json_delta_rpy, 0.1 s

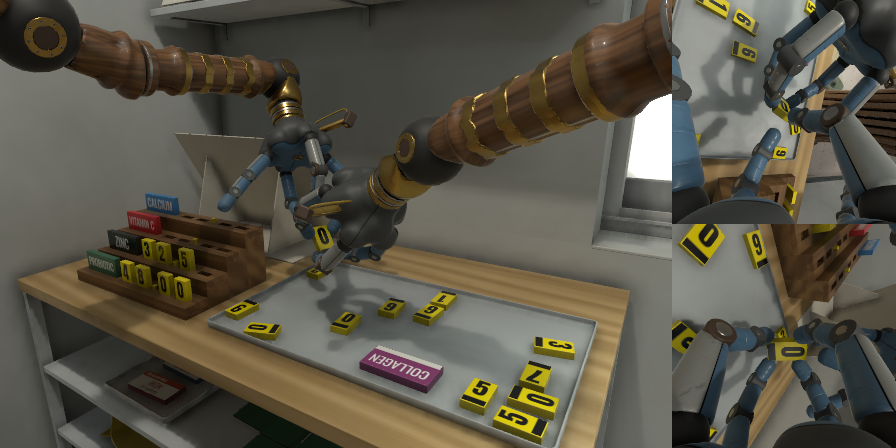R 661 -127 130, 47 65 -60, 83 -9 55, 41, tips 0 -30 178, 30 -1 178, -2 30 177, -31 1 178. L 688 -89 169, -49 -40 -78, -46 -64 61, 20, tips 0 20 180, 144 0 159, 0 -19 179, -146 0 158. Base. Camera -33 -386 377, 91 32 -28, 32 -95 -2

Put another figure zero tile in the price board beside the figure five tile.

{"right": {"position": {"x": -0.4, "y": -0.2, "z": 0.1}, "rotation": {"roll": -0.4, "pitch": -0.3, "yaw": 0.0}, "grip": 0.13}, "left": {"position": {"x": -0.5, "y": -1.0, "z": -2.4}, "rotation": {"roll": 0.1, "pitch": 0.2, "yaw": 0.0}}}
